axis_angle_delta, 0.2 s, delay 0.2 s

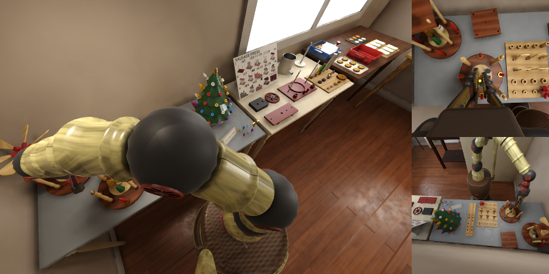R 429 505 983, 34 5 -94, 17 -99 1, 7. Base. Camera 39 170 1589, 50 -21 -84, -38 -92 1

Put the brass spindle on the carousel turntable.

position: 0.0 -0.1 -0.8; rotation: 0.90 0.44 -0.02 0.8; gripper: 0.0
base: 0.0 0.0 0.0
